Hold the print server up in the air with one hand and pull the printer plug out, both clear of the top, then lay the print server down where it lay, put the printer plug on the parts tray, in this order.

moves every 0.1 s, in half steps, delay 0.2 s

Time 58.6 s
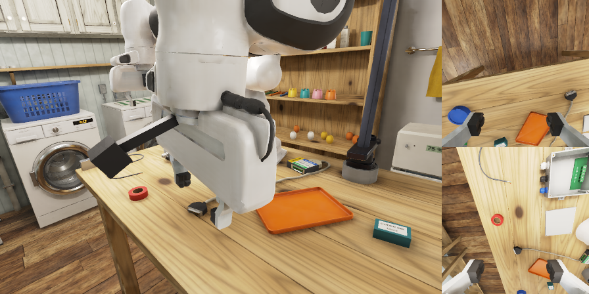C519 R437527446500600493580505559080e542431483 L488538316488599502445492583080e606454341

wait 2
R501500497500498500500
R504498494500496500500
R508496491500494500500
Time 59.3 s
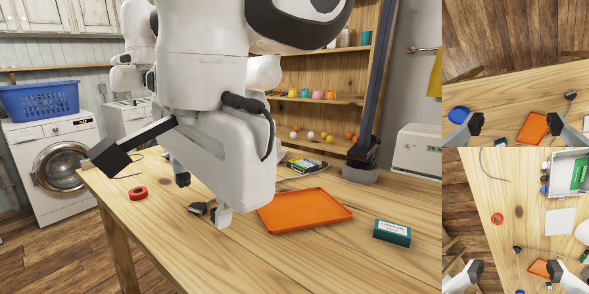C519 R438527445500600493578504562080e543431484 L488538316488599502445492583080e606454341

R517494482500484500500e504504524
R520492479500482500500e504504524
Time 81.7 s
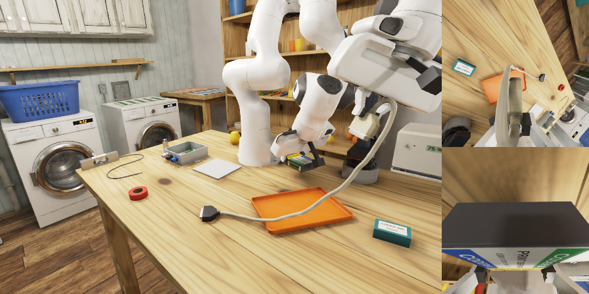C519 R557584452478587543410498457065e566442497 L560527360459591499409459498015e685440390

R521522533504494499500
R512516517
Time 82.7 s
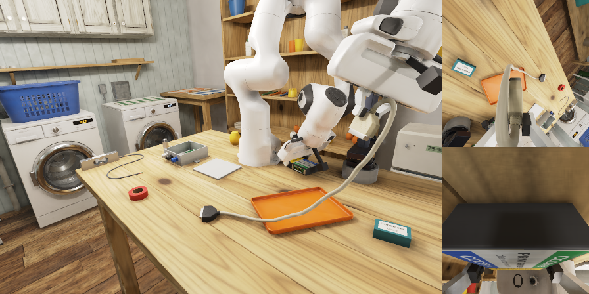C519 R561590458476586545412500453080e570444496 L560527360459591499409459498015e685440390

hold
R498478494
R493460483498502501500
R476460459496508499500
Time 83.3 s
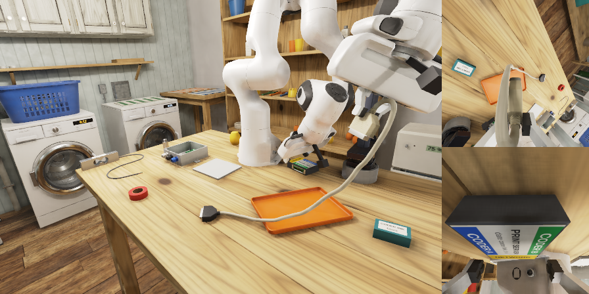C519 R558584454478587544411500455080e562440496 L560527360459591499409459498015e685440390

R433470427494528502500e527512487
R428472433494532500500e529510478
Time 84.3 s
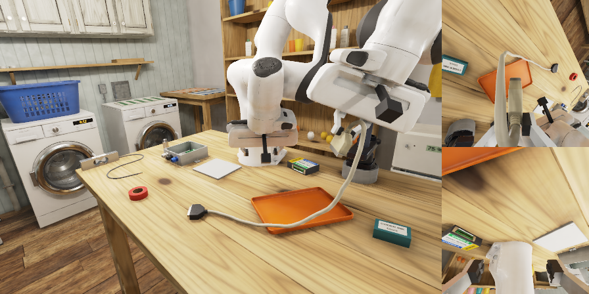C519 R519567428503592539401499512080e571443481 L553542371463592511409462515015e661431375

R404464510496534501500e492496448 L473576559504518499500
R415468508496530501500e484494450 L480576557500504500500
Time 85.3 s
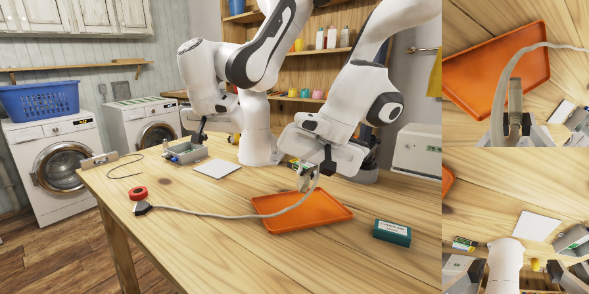C519 R491557431516594530411501545080e567441468 L547576394462592507409461512015e618444375

L501528502e472520498
L500518500
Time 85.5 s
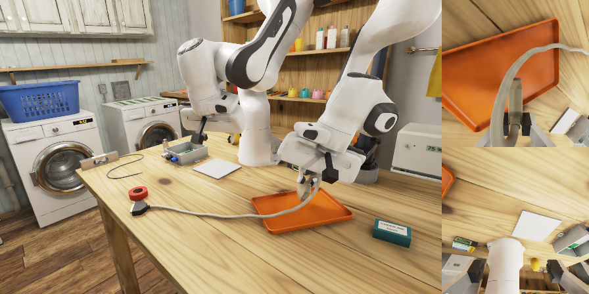C519 R491557431516594530411501545080e567441468 L548581395461592503408461509015e614447378

L500510500
L497506499500500500540
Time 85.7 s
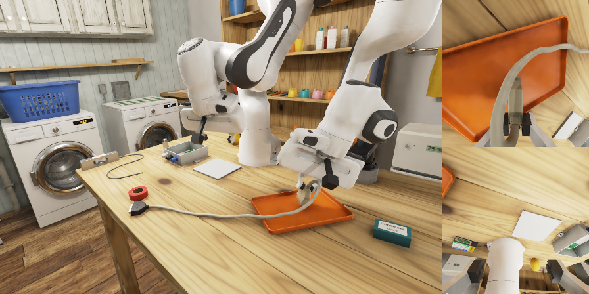C519 R491557431516594530411501545080e567441468 L548584395461592503408461509015e611449377

hold
hold
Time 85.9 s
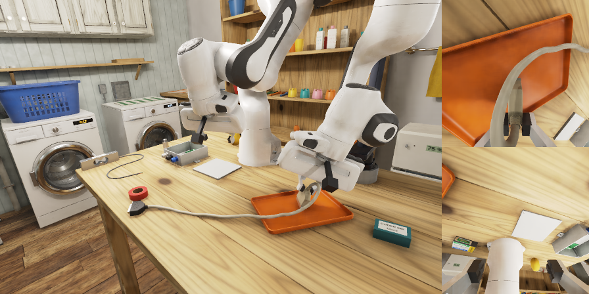C519 R491557431516594530411501545080e567441468 L548585395461592503409461509015e611450377

hold
hold
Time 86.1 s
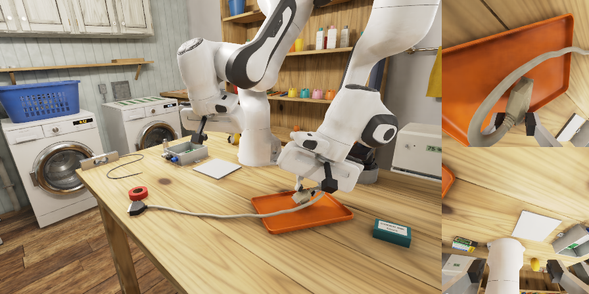C519 R491557431516594530411501545080e567441468 L548585395461592503408461509039e611450377

hold
hold
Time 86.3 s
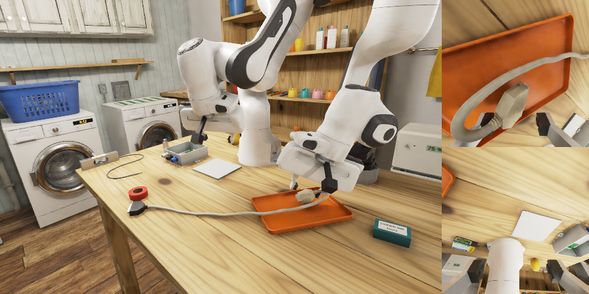C519 R491557431516594530411501545080e567441468 L548585395461592503408461509055e611450377

hold
hold
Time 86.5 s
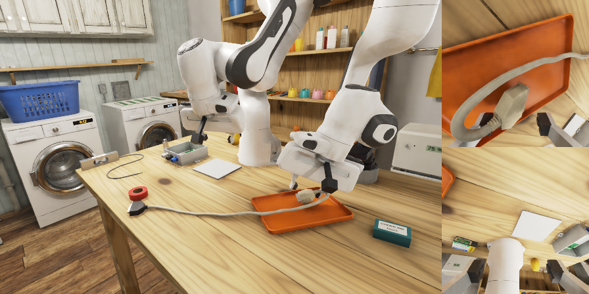C519 R491557431516594530411501545080e567441468 L548585395461592503408461509055e611450377

Le504498507
Le511496515
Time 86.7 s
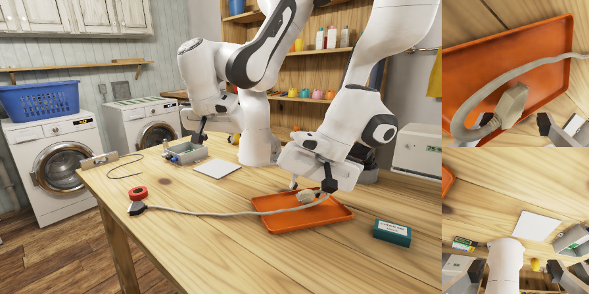C519 R491557431516594530411501545080e567441468 L548585395461592503408461509055e611450377

Le515496520
Le512496519
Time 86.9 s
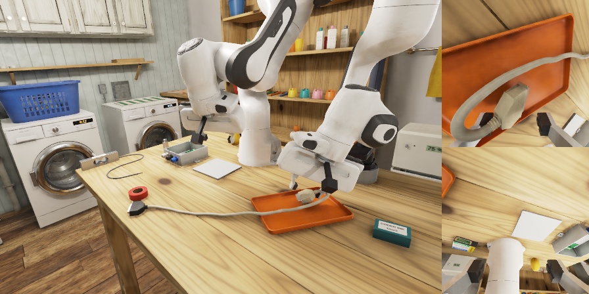C519 R491557431516594530411501545080e567441468 L548585395461592503408461509055e612449379

Le512498517
Le510498518
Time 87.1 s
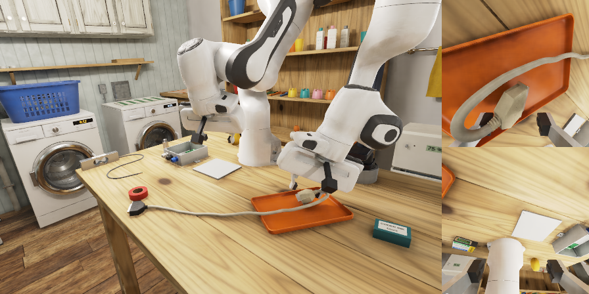C519 R491557431516594530411501545080e567441468 L547585395461592503408461509055e613449381

Le509500516
Le507502515
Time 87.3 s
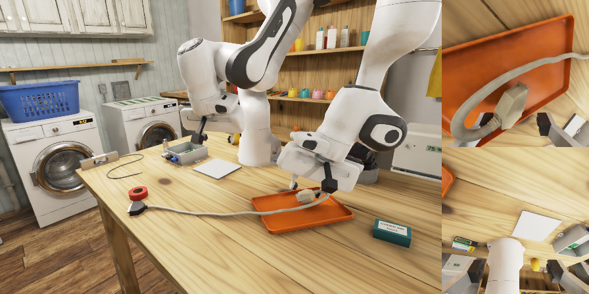C519 R491557431516594530411501545080e567441468 L548585395461592503408461509055e615449383

Le507502515
Le505504517
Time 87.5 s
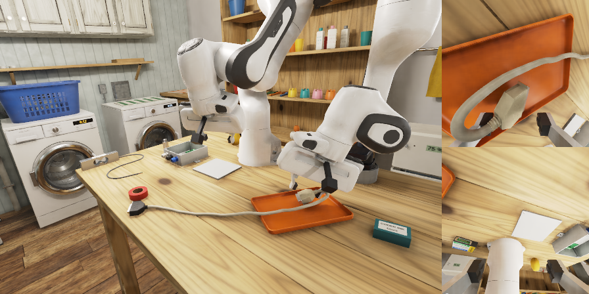C519 R491557431516594530411501545080e567441468 L547585395461592503408461509055e615449385

hold
Le503506516
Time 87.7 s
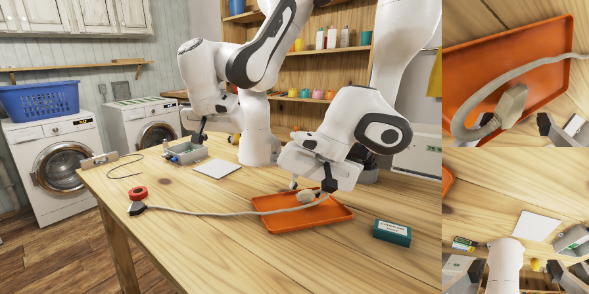C519 R491557431516594530411501545080e567441468 L548585395461592503408461509055e616449387

Le505508523
hold
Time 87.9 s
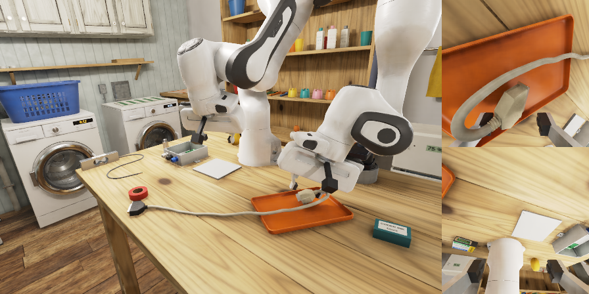C519 R491557431516594530411501545080e567441468 L548585395461592503408461509055e617450389

Le502510520
Le505514530
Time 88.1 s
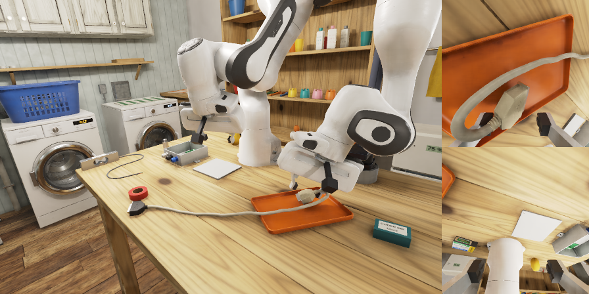C519 R491557431516594530411501545080e567441468 L548585395461592503408461509055e617451391

Le505516530
L503498501500502500525e506512525
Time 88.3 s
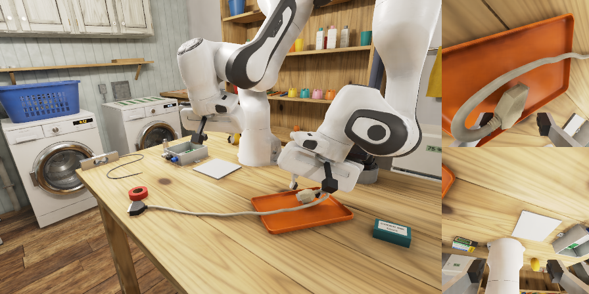C519 R491557431516594530411501545080e567441468 L548585395461592503409461509055e618452395

L509496503
L514490506
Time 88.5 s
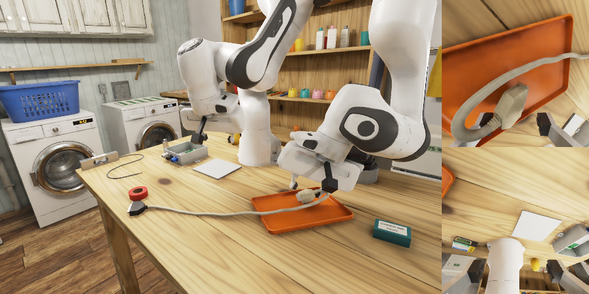C519 R491557431516594530411501545080e567441468 L548585395461592503409460509057e619454398

L520480508
L522462510
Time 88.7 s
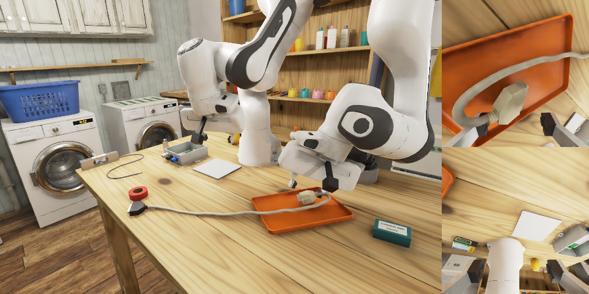C519 R491557431516594530411501545080e567441468 L549585395461592503409461509079e620453398

L521438508
L519418500
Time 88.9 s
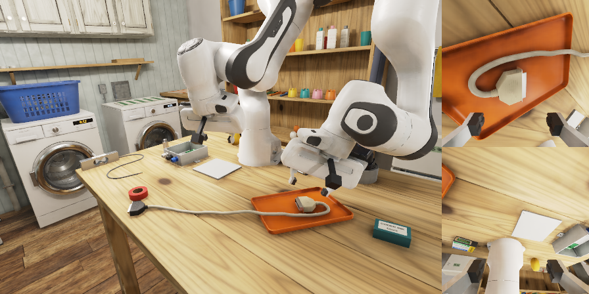C519 R491557431516594530411501545080e567441468 L552580396461592504409460510080e624449396

L517406495
L516408491
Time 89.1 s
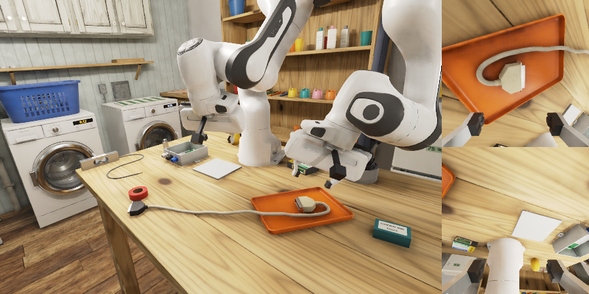C519 R491557431516594530411501545080e567441468 L554571397460592504409460510080e631440386

L513426489
L509448489e528490338
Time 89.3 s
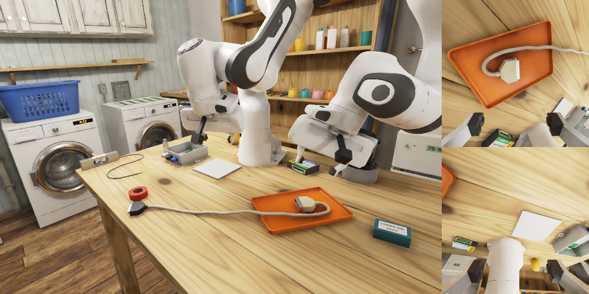C519 R491557431516594530411501545080e567441468 L555563396460592504409460510080e639433369

L504472492e516502413
hold
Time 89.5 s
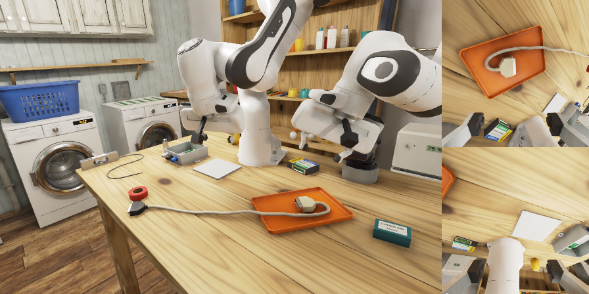C519 R491557431516594530411501545080e567441468 L556556395460592504409460509080e642432351

hold
hold
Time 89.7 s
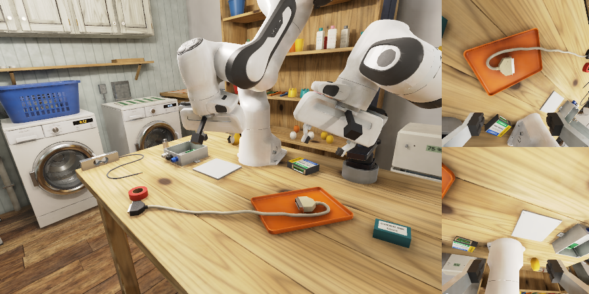C519 R491557431516594530411501545080e567441468 L557554394461592504409460510080e643432348

hold
hold
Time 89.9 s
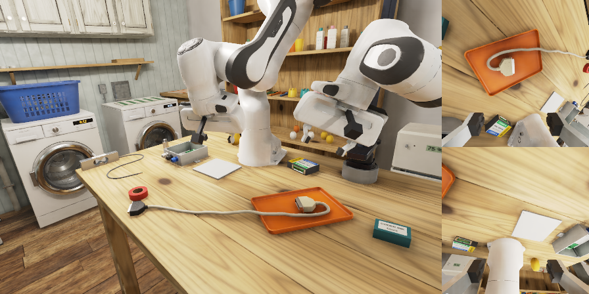C519 R491557431516594530411501545080e567441468 L557554394461592503409461510080e643432348

hold
hold
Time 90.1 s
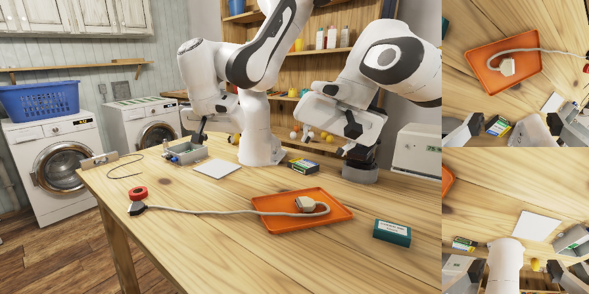C519 R491557431516594530411501545080e567441468 L557554394461592503409461510080e643432348

hold
hold
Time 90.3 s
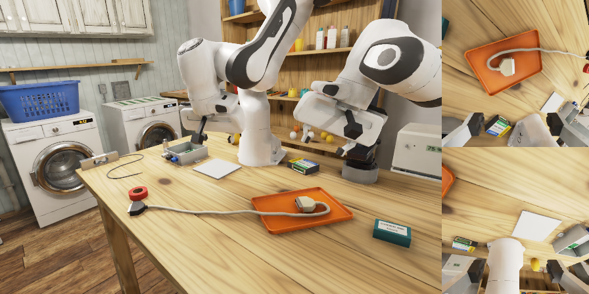C519 R491557431516594530411501545080e567441468 L557554394461592503409461510080e643432348

hold
hold
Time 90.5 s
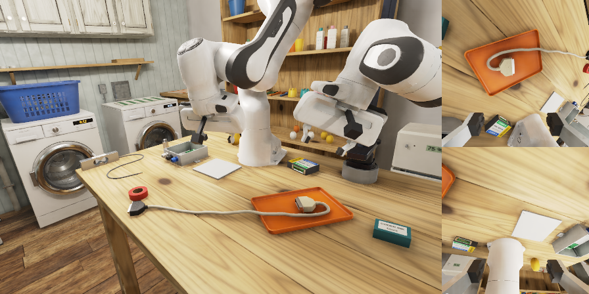C519 R491557431516594530411501545080e567441468 L557554394461592503409461509080e643432348

done
